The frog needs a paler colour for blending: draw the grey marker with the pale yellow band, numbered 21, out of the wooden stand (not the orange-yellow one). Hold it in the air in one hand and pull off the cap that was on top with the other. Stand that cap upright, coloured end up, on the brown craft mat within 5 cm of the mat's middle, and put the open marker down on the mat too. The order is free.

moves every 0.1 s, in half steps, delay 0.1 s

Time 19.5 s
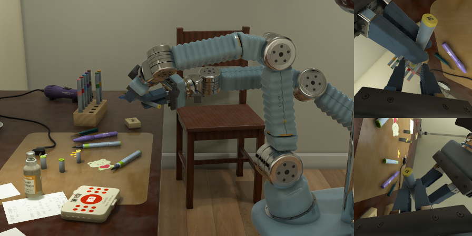C518 R476607627413518454498406466014e608600657 L467602635459557571447548430034e570564610

L502498500
hold
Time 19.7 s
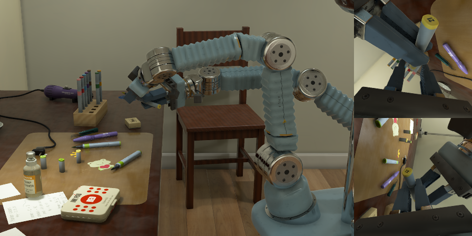C518 R476607627413518454498406466014e608600657 L467603635458557571447548430034e570564609

hold
L502496498500500500466
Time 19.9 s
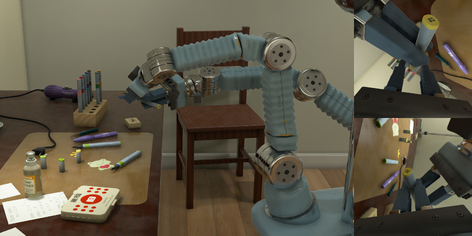C518 R476607627413518454498406466014e608600657 L467603635458557571447548430034e570564609

hold
hold
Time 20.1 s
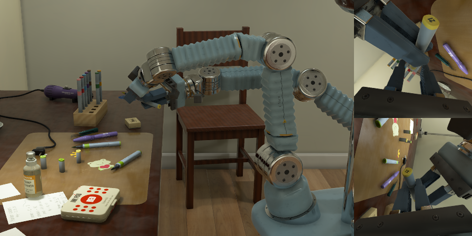C518 R476607627413518454498406466014e608600657 L467603635458557571447548430028e570564609

hold
hold
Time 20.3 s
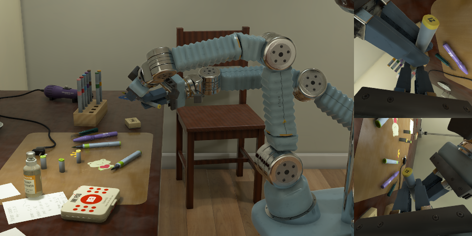C518 R476607627413518454498406466014e608600657 L467603635458557571447548430013e570564609

hold
R502496498500500498520
